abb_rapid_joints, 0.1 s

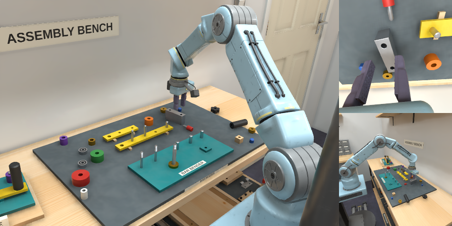R joints 22 48 5 81 -20 61 -41, 630 -200 91, 0 1 -100, -14 99 1, 34. Torso joints 496. Base. Camera -161 614 622, 64 -63 -44, -68 -73 5
MoveAbsJ [22.3,47.7,4.8,80.6,-20.2,60.7,-41.0], vmax, fine, tool0;
g_MoveTo 33.7;
Set_torso [496.3];
Set_base [0.0,0.0,0.0];

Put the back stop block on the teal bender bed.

MoveAbsJ [22.4,48.3,4.8,80.2,-20.2,60.5,-41.1], vmax, fine, tool0;
Set_base [0.0,0.2,0.0];
